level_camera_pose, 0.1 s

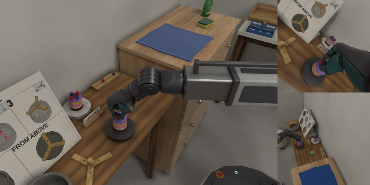R -60 590 546, 0 100 0, -88 0 48, 0, tips 15 37 122, 15 64 122, 7 34 78, -8 30 71, -17 31 63. Base. Camera 1495, 2 65 76, 100 -3 0
R485647386500600500412500548000t500500500i500500500m500500500r500500500l500500500 B500500500

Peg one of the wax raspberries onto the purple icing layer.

Rt501506498i500495499r500499499l501500501
